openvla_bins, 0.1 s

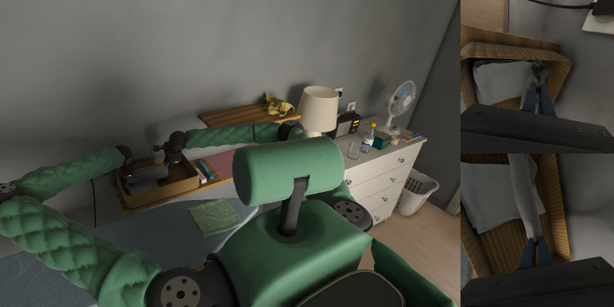R -323 47 1494, -43 51 75, -41 -85 34, 7. L -484 97 1416, -16 43 89, -41 -85 34, 8. Base. Camera 975, 4 -85 -53

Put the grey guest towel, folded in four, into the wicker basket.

131 132 125 123 131 126 15 131 132 124 123 130 126 12 128 128 128
